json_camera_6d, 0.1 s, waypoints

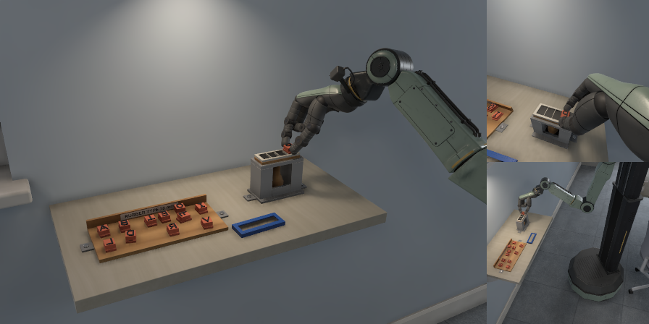R 107 -42 1052, -47 86 21, -42 -43 80, 6, tips 20 39 149, 21 74 151, 8 53 81, -13 50 72. Base. Camera 511, 1 -91 -41
{"arm": {"position": [0.107, -0.042, 1.052], "rotation": [-0.777, -0.281, -0.562, -0.422, -0.429, 0.798], "gripper": 0.006, "thumb": [0.020, 0.039, 0.149], "index": [0.021, 0.074, 0.151], "middle": [0.008, 0.053, 0.081], "ring": [-0.013, 0.050, 0.072]}, "base": [0.000, 0.000, 0.000]}

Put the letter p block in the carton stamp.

{"arm": {"position": [0.108, -0.040, 1.056], "rotation": [-0.756, -0.350, -0.553, -0.421, -0.387, 0.820], "gripper": 0.000, "thumb": [0.021, 0.044, 0.147], "index": [0.022, 0.069, 0.150], "middle": [0.008, 0.053, 0.081], "ring": [-0.013, 0.050, 0.072]}, "base": [0.001, 0.000, 0.000]}
